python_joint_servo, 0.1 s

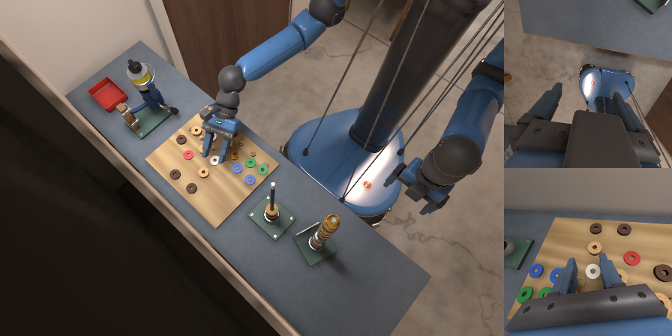R joints 11 0 86 33 -47 134, 576 -224 54, 70 27 -67, 35 -94 -1, 42. L joints 5 -14 125 0 -111 -5, 338 240 126, 0 0 -100, 0 -100 0, 94. Torso joints 726. Base. Camera 759 162 892, -25 -30 -92, -70 72 -5
right.servo_j([0.194, -0.007, 1.495, 0.571, -0.816, 2.341])
right.gripper.move(0.042)
left.servo_j([0.094, -0.241, 2.181, 0.000, -1.939, -0.094])
left.gripper.move(0.094)
torso.move(0.726)
base.move(0.000, 0.000, 0.000)

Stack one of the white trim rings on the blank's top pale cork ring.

right.servo_j([0.195, -0.004, 1.484, 0.562, -0.804, 2.345])
left.servo_j([0.094, -0.242, 2.181, 0.000, -1.939, -0.094])
